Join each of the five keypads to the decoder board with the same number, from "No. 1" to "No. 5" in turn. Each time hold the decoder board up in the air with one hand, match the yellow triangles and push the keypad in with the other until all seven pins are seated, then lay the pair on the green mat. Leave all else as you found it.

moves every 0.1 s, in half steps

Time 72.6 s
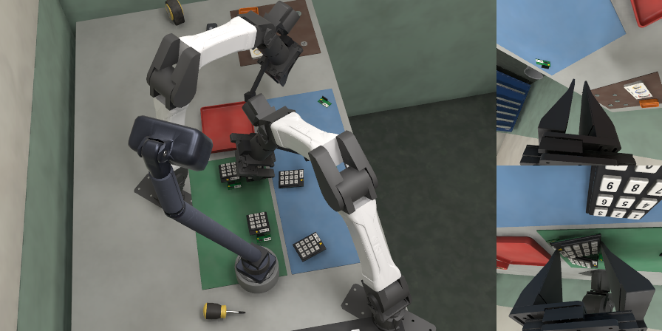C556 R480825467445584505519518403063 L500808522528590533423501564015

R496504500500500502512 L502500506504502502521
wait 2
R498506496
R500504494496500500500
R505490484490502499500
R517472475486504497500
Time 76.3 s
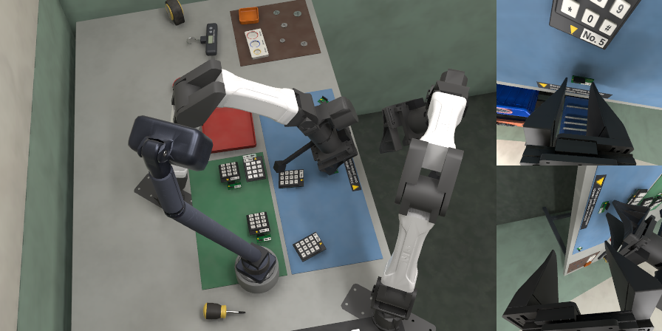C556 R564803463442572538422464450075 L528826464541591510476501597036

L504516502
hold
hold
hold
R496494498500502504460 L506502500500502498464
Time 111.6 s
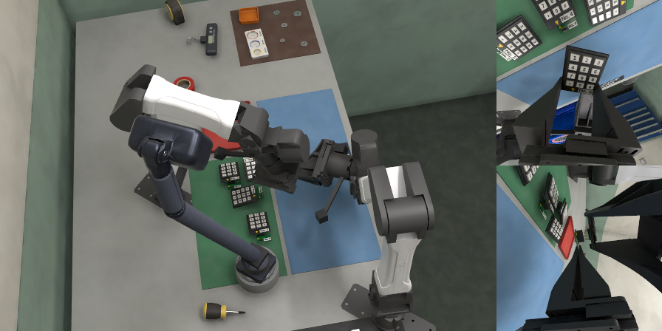C556 R501805448411521540470407481001 L494802447532593519532470590050

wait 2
R496486492502494506500 L508504500500498496500
R491472488507488510500 L514504497498500494500
R489462483509484512500 L520506497498498492500
R487452479511478515500 L524506499499496488500
R484444473513474517500 L524510499499496486500
R482436469515470519500 L524514499501496486500
R482434465515468519500 L522516499
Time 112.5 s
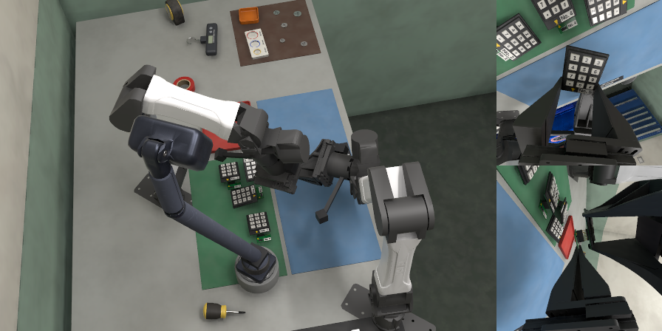C556 R501804448411520540470407480001 L494803447533592520531470590050

R480432463 L518516499
R480432463
R480432463513468521500
L516508497
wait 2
R489464481505484512500 L504506498498502502500
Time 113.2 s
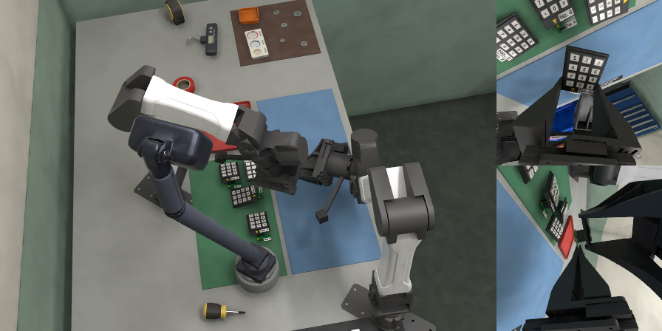C556 R501804448410520540470407478001 L494805447535591521530468590050

R498494494498496504500 L494504500499504510500
R502508500496502498500 L492500500
R506518504494506496500 L494496500499502510500
R506518504492506496500 L494494500
R506520504 L494494502
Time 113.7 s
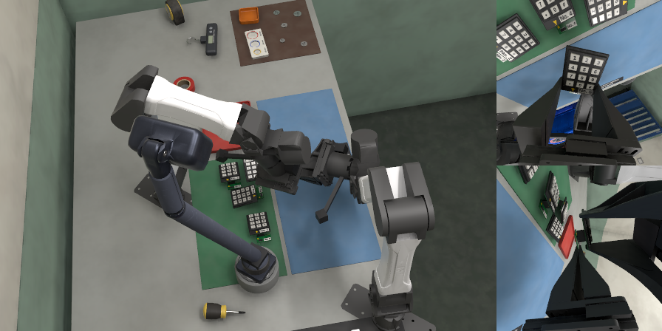C556 R501805448411521541469407480001 L494804448532593520531470590050

R504516502 L496494502500502504500
R502514500496504498500
R500506498496502500500 L500496500500502500500
R498502498498500500500 L504498500
R500500498498500500500 L506498500500502498500
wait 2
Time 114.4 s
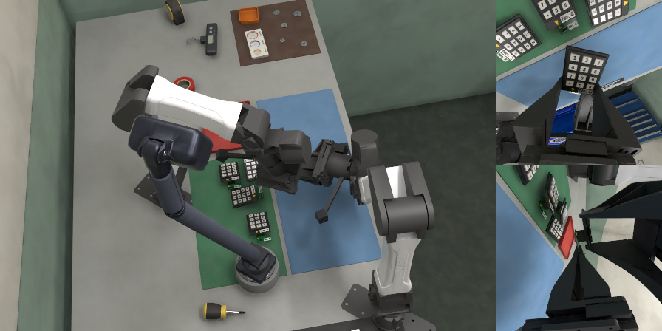C556 R501805448411521540470407481001 L494804447532593519531471590050

R500502500498500500514
hold
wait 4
R502502498 L502500500500500498500
R515498491 L485506491492484496500
R533492488498502500500 L463516478482466495500
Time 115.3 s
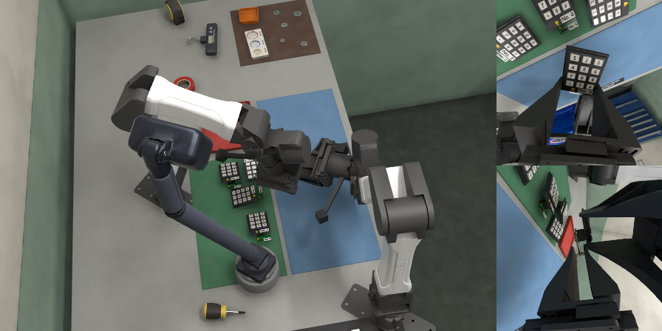C556 R502805448411521541469407481015 L493804447532593519530471591050

R562476502502514500500 L429526454470442496500
R587460521506526500500 L402536430458426498500
R598450538510534499500 L388546406452418501500
R597448544510538499500 L384556395450416503500
R574458538506530500500 L394568402456430503500
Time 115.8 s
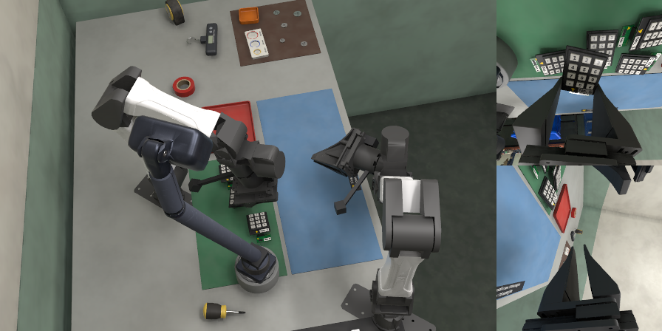C556 R518797454420518558466408481015 L476812435527596510496491600050

R552470527504522500500 L413576419464446502500
R529482516500514502500 L439576448476462503500
R517492509 L464568470486476503500
L485550485492484502500
L497534490
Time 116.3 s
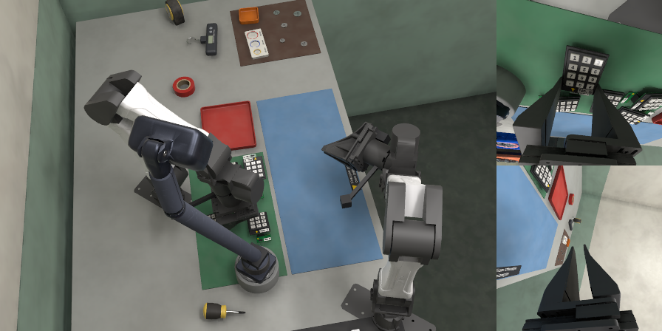C556 R523794456425517563464408482015 L463824429521598505479499598050

L504518492496494498500
R502498502
L506504494
hold
R502498502498502500535 L504502494498498498515
hold
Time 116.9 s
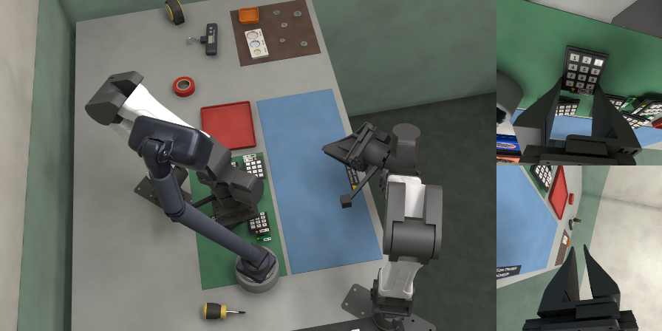C556 R524794456425517564465408482024 L463826429521598505477500597052

hold
L504502496
L500498500498498500500
L485484511504500508500
L467466522509502515500
L461436526509502519500
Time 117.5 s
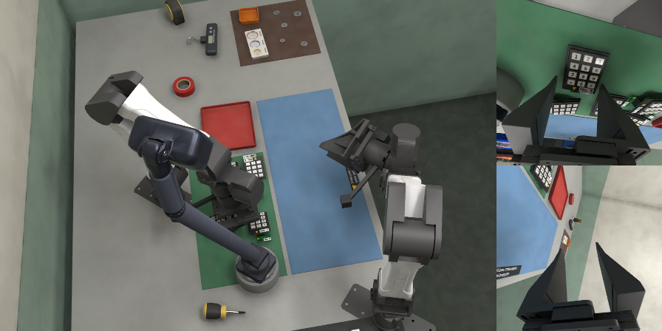C556 R524794456425517564465408482050 L463825429520598505477500597065

L464410528509498519500
L478388527505494514500
L491378523502490508500
L497388522500488504500
L497408520500490502500
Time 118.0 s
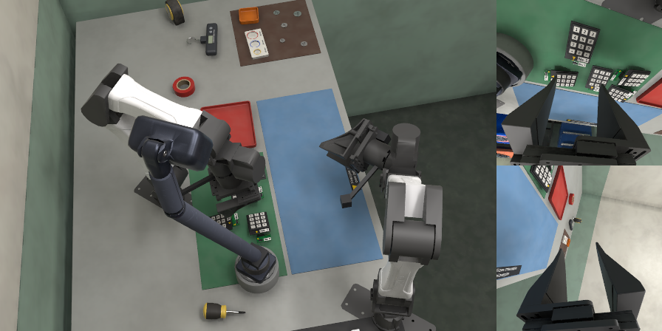C556 R524794456425517564465408482050 L465805431520598506472500596065

L493434516500492502500
L491458513
L490476509500498504500
L490486507
hold
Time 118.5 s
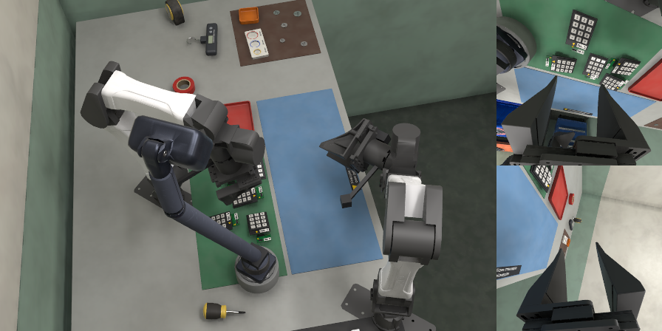C556 R524794456425517564465408482050 L465796433520598507467500595065

L494496500
hold
hold
hold
hold
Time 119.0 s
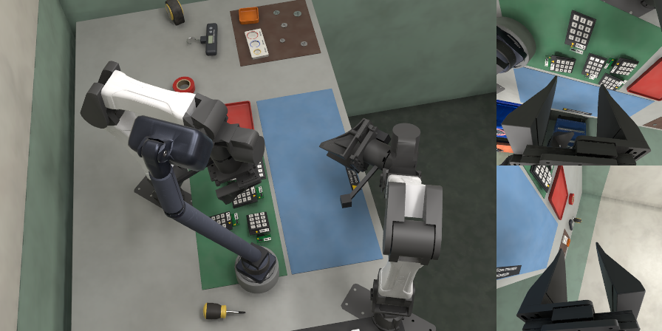C556 R524794456425517564464408482050 L465796433520598507467500595065

hold
hold
hold
hold
hold
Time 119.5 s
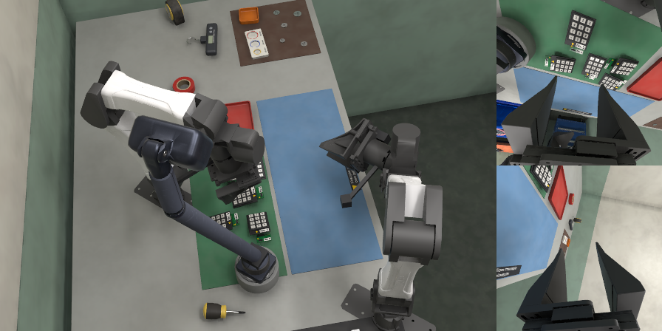C556 R524794456425517564464408482050 L465796433520598507467500595065

done
